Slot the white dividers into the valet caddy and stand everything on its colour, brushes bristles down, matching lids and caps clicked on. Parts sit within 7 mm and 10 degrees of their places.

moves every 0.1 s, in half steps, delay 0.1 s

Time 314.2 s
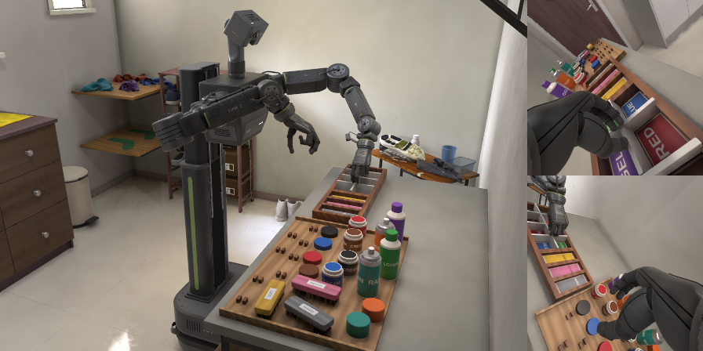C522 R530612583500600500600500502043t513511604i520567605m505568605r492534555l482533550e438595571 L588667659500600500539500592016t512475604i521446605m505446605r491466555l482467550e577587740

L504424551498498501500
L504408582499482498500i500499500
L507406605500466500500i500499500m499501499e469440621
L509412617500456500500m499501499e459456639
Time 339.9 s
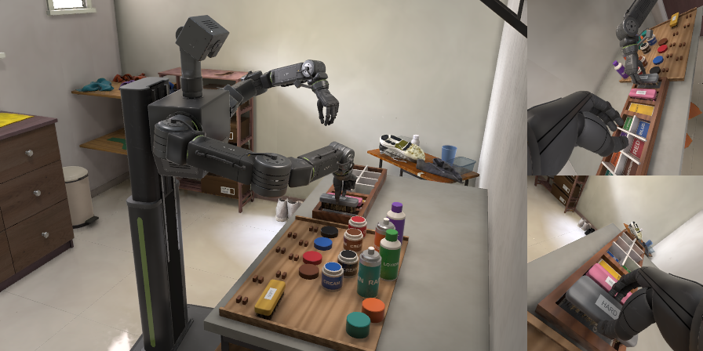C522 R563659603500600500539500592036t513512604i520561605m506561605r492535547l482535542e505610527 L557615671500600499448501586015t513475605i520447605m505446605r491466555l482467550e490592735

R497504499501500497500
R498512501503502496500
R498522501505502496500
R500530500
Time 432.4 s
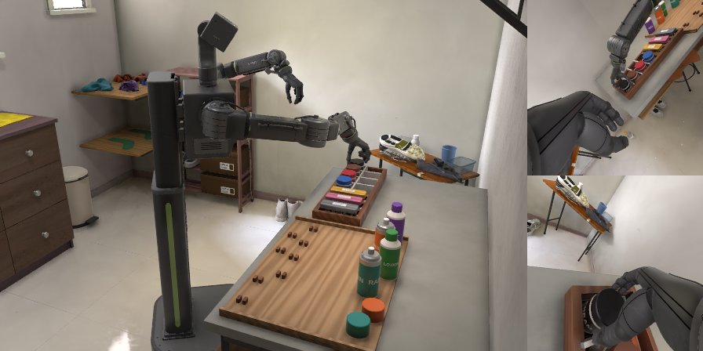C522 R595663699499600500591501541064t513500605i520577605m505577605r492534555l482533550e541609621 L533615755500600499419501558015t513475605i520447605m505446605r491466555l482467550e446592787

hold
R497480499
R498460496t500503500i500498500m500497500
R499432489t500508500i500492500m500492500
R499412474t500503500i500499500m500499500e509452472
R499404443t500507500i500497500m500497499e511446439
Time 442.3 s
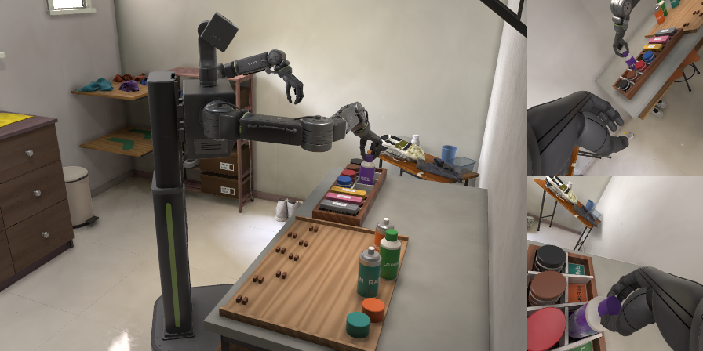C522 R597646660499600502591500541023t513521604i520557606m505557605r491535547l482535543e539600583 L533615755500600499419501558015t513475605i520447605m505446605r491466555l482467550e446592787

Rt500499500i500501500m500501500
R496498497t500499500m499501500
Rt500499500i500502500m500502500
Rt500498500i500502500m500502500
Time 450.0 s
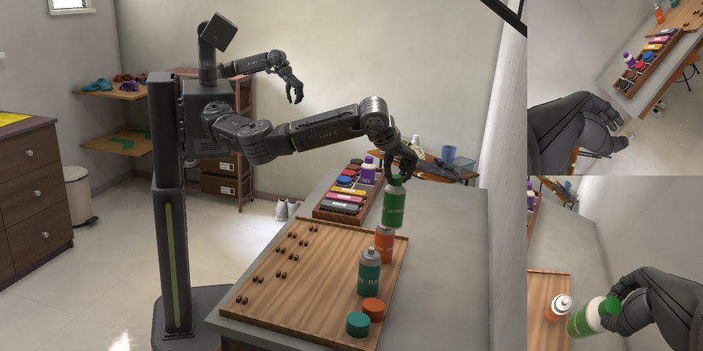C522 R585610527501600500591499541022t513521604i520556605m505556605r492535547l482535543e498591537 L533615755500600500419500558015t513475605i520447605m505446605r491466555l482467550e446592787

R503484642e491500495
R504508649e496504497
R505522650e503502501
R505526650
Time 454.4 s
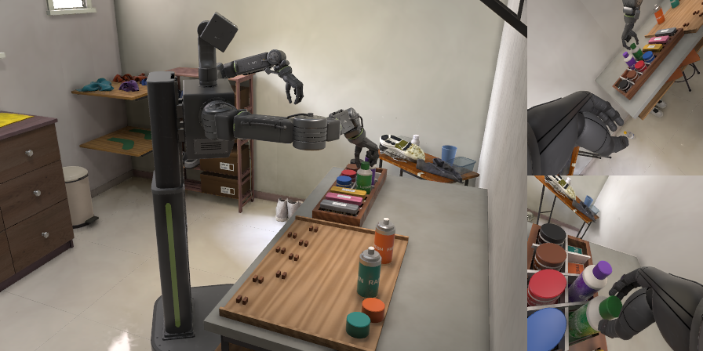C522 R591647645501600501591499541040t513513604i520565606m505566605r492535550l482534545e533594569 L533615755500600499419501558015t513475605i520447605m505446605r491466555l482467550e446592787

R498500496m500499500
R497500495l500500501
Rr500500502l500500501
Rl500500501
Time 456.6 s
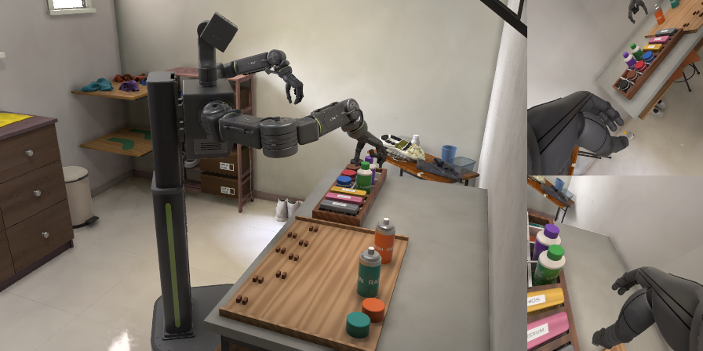C522 R584631601501600501598499522065t513500604i520578606m505578605r492533555l482533550e507591542 L533615755500600499419501558015t513475605i520447605m505446605r491466555l482467550e446592787

R476514355500520500500
R476516355498520501500
R476514355498520501500
R476514355498520501500
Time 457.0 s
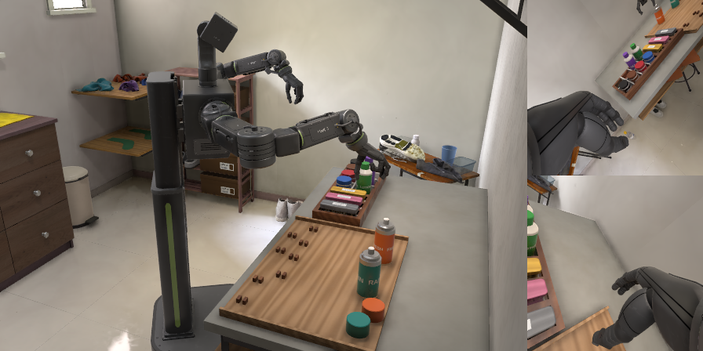C522 R581633580501600501599499512065t513500604i520578606m505578605r492533555l482533550e496595536 L533615755500600499419501558015t513475605i520447605m505446605r491466555l482467550e446592787

R476514355498520501500
R476514355500520500500
R476514355500520500500
R476514355500520500500
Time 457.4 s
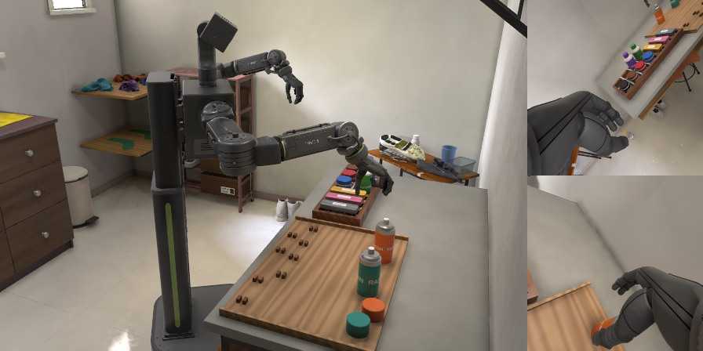C522 R577636554501600501600499500065t513500604i520578606m505578605r492533555l482533550e482598532 L533615755500600499419501558015t513475605i520447605m505446605r491466555l482467550e446592787

R476514355498522501500
R474514355498522501500
R474514355497520499500
R474514355497520499500
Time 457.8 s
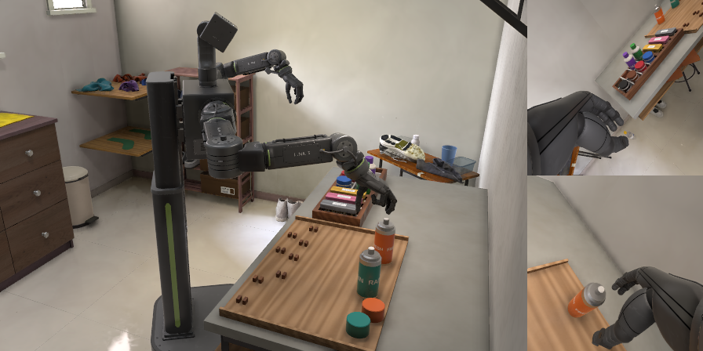C522 R574639531500600501599500488065t513500604i520578606m505578605r492533555l482533550e476599530 L533615755500600500419501558015t513475605i520447605m505446605r491466555l482467550e446592787

R476512356497520499500
R476512355497520499500
R476514356498522501500
R476518356498524501500
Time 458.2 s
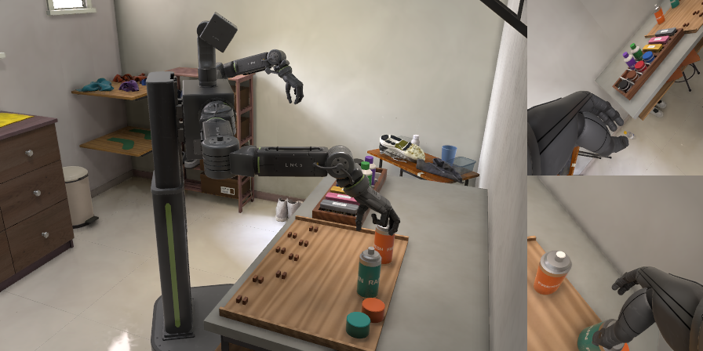C522 R571641510501600500598499479065t513500604i520578606m505578605r492533555l482533550e475599530 L533615755500600500419501558015t513475605i520447605m505446605r491466555l482467550e446592787

R477530363498524501500
R480548373497520499500
R483568393497516499500
R487586420
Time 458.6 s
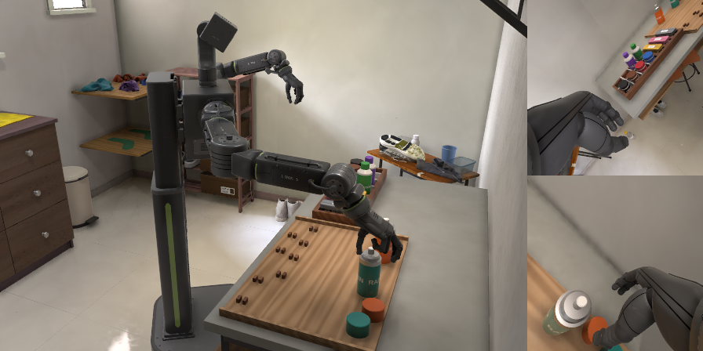C522 R567646489500600501595500467065t513500604i520578606m505578605r492533555l482533550e479599531 L533615755500600500419501558015t513475605i520447605m505446605r491466555l482467550e446592787

R491586449
R495574471
R496550486
hold
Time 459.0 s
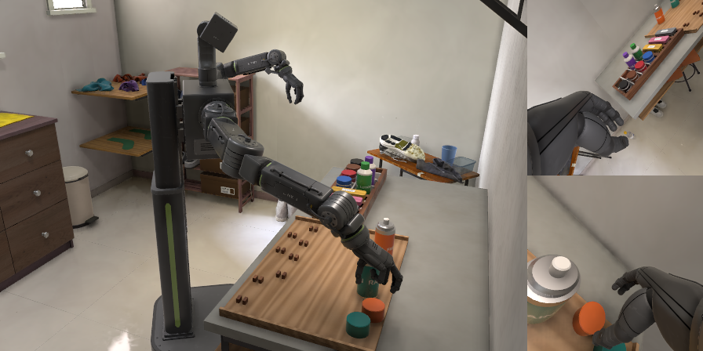C522 R566660479500600500593500464065t513500604i520578606m505578605r492533555l482533550e488601533 L533615755500600500419500558015t513475605i520447605m505446605r491466555l482467550e446592787

hold
hold
hold
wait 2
R499498503
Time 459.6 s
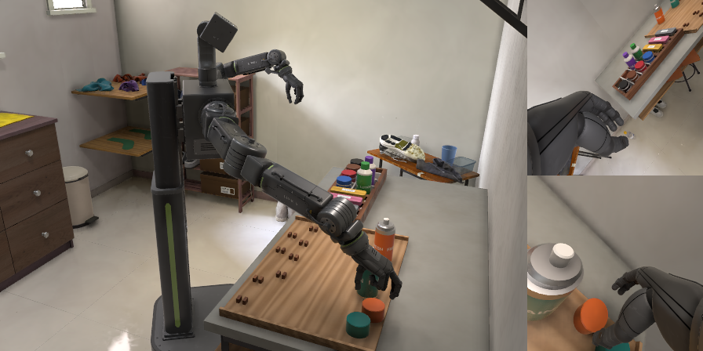C522 R566662479500600500593499464065t513500604i520578606m505578605r492533555l482533550e489601533 L533615755500600500419500558015t513475605i520447605m505446605r491466555l482467550e446592787

R500498504
hold
hold
hold
R497500504
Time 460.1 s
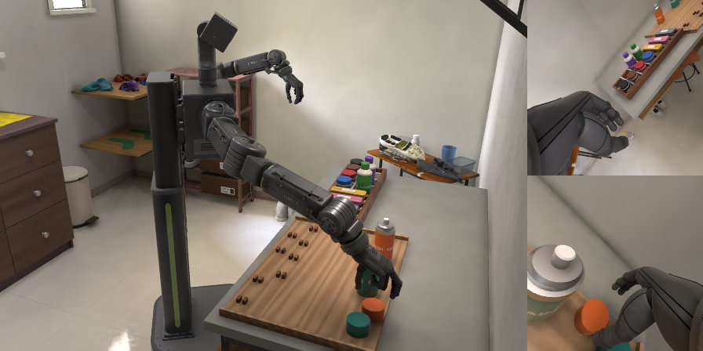C522 R566662480500600500593499464065t513500604i520578606m505578605r492533555l482533550e489601533 L533615755500600500419500558015t513475605i520447605m505446605r491466555l482467550e446592787

R497512504
R495526504
R496542502
R496550502
R498550501
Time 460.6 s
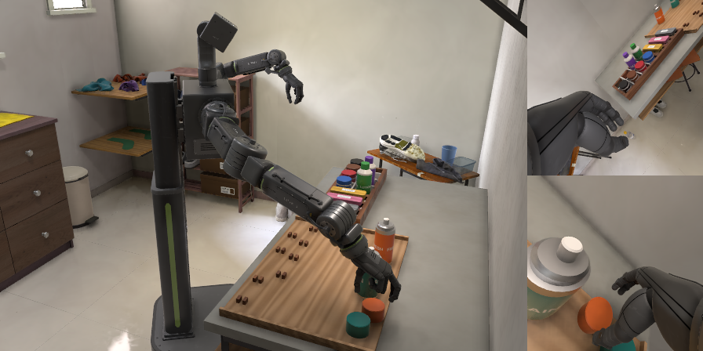C522 R566666480500600500593499464065t513500604i520578606m505578605r492533555l482533550e490603534 L533615755500600500419500558015t513475605i520447605m505446605r491466555l482467550e446592787

R498546501500500500500t500504500i500499500m500497500
R498532501t500506500i500497500m500495500
R498518501t500506500m500495500
Rt500506500i500497500m500495500
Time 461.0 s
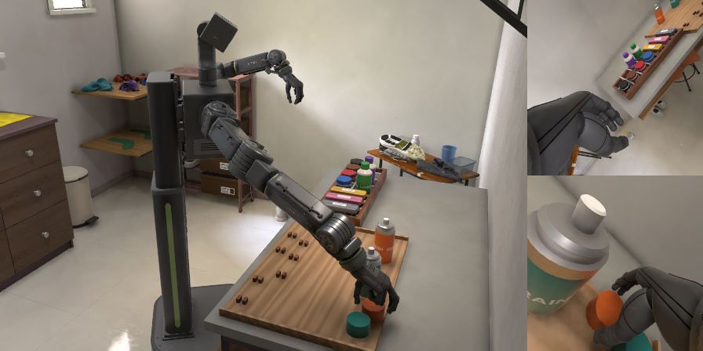C522 R566673480500600500593500465060t513503604i520577606m505576605r492533555l482533550e493605535 L533615755500600500419500558015t513475605i520447605m505446605r491466555l482467550e446592787

Rt500505500i500497500m500495500
Rt500505500i500497500m500495500
Rt500505500i500497500m500495500
Rt499500500i500497500m500501500
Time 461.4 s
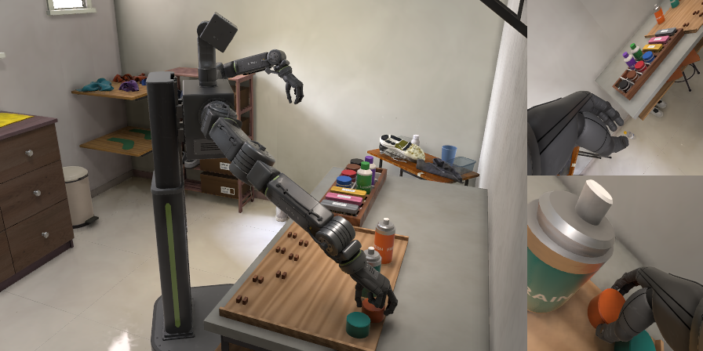C522 R566674480500600500593500464049t513509604i520572606m505570606r492533555l482533550e493605535 L533615755500600500419500558015t513475605i520447605m505446605r491466555l482467550e446592787

Rt500499500i500496500m500501500
Ri500496500
Rt500501500i500501500
Rt500507500i500500499m500497500
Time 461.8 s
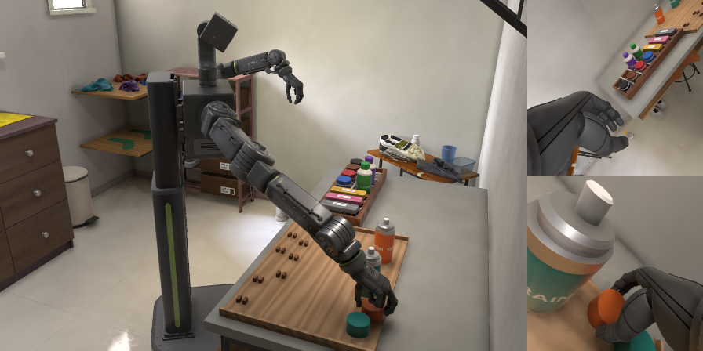C522 R566674480500600500593500464050t513508604i520570606m505571606r492533555l482533550e493605535 L533615755500600500419500558015t513475605i520447605m505446605r491466555l482467550e446592787

Rt500512499i500497499m500495499r500500498l500500498
R498488501t501513499i499494500m500493499
R498470501i499494500r500500497l501500498
R498438501t501513499i499492500m500492499l501500498
R499402503r500500498
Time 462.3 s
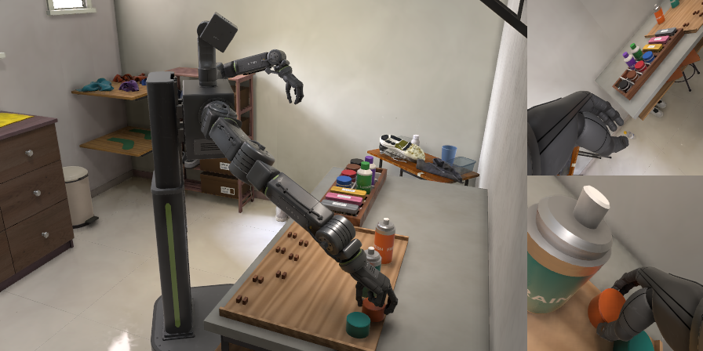C522 R566672480500600500594500465047t513510604i520570605m505570605r492533553l483533548e492604535 L533615755500600500419500558015t513475605i520447605m505446605r491466555l482467550e446592787

R498372505r500500498l500500498
R500356509
R504356522500496500500i500494499r500500498l500500498
R510364544500488500500
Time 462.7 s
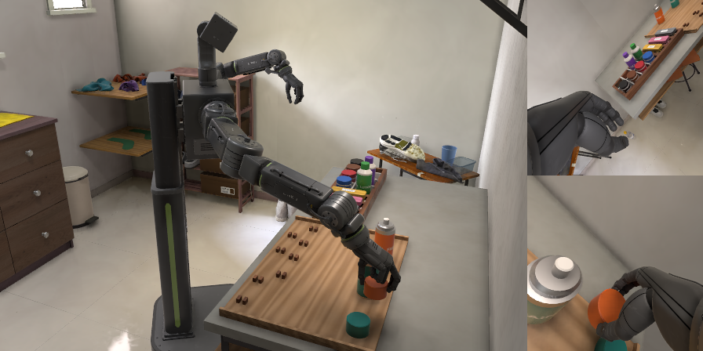C522 R566656481500600500594500465047t513510605i520569605m505569605r492533551l483533546e486600533 L533615755500600500419500558015t513475605i520447605m505446605r491466555l482467550e446592787

R520388575500474500500
R529416604500460500500r499501498l500501499
R537448626500448500500
R543476637500444500500
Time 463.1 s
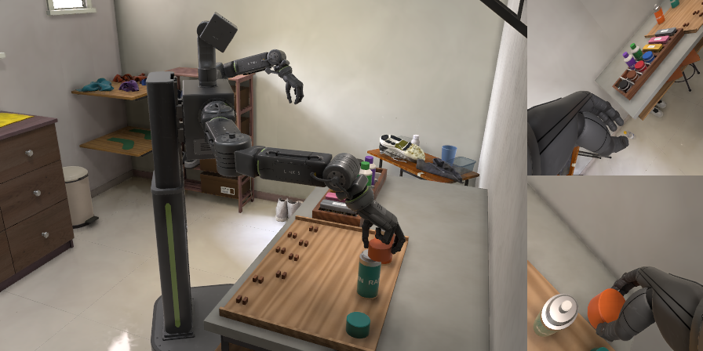C522 R569637490501600500597499475047t513510605i520569605m505569605r492533549l483533544e482598532 L533615755500600500419500558015t513475605i520447605m505446605r491466555l482467550e446592787

R543494643500442500500
R544504645502444499500
R543508643503442501500
R542508640503440501500i499494500r500501499l500501499
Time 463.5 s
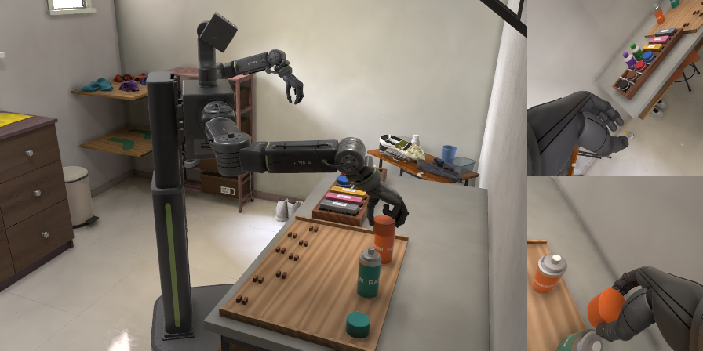C522 R576634512501600499600499505047t513510605i520569605m505569605r491534548l482534544e483597532 L533615755500600500419500558015t513475605i520447605m505446605r491466555l482467550e446592787

R537510624503444501500
R529512599502456499500
R520514575502470499500
R515518559
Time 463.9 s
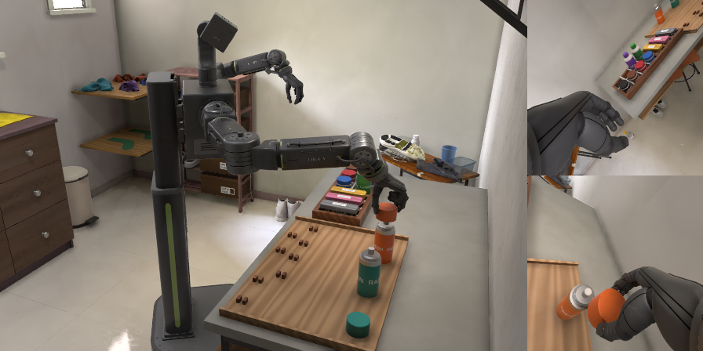C522 R583635532500600499594500534047t513510605i520569605m505569606r492535547l482535543e488597533 L533615755500600500419500558015t513475605i520447605m505446605r491466555l482467550e446592787

R510518544t500514499r500501500
hold
hold
hold
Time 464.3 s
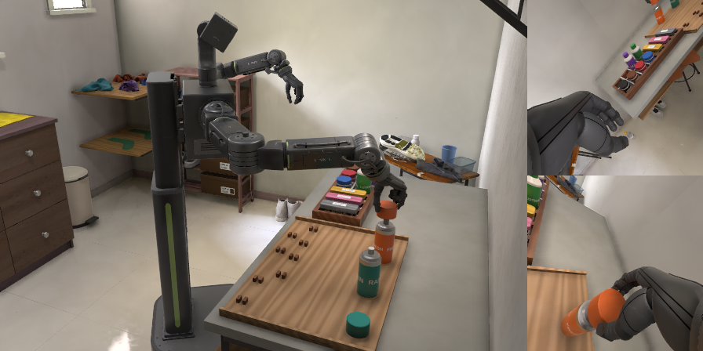C522 R585638540501600500591500541047t513510605i520569605m505569606r492536547l482535543e491598534 L533615755500600500419500558015t513475605i520447605m505446605r491466555l482467550e446592787

R498500501
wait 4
R497498499
hold
hold
R498506501
R500514500
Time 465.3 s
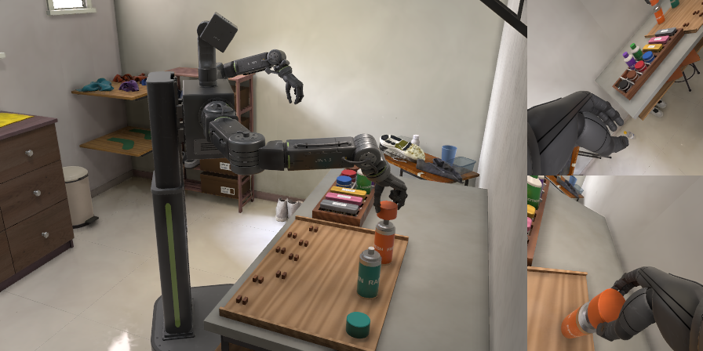C522 R585638540501600500591499541047t513510605i520569605m505569606r492536547l482535543e491598534 L533615755500600500419500558015t513475605i520447605m505446605r491466555l482467550e446592787

R500524500
R500530500
R498532501
R498532501
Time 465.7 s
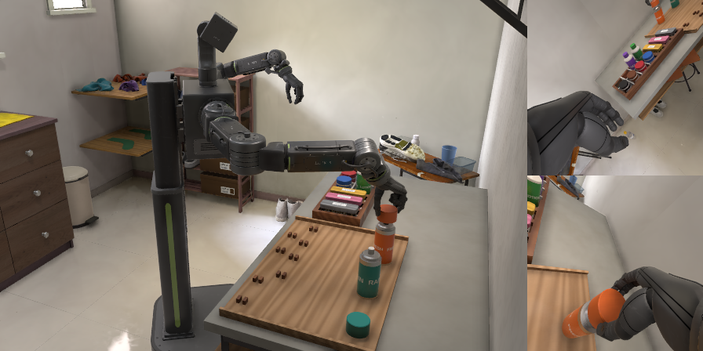C522 R585642540501600500591499541047t513510605i520569605m505569606r492536547l482535543e491598534 L533615755500600500419500558015t513475605i520447605m505446605r491466555l482467550e446592787

R497528499
R497522499t500510499i500495500m500495499
Rt500503500i500498500m500498500
Rt500499500i500501500m500501500
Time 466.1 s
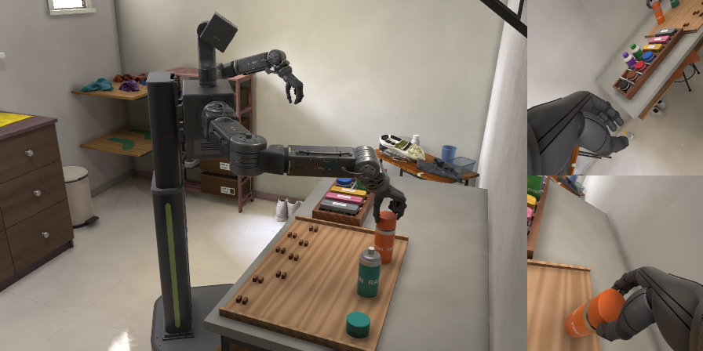C522 R585647540501600500591499541047t513510605i520569605m505570606r492536547l482535543e491599534 L533615755500600500419500558015t513475605i520447605m505446605r491466555l482467550e446592787

R498498501t500499500i500501500m500501500
R498496501t500498500i500502500m500502500
R498484501t500498500i500503500m500502500
R497472499t500495500i500505500m500505500r500500501l500500501
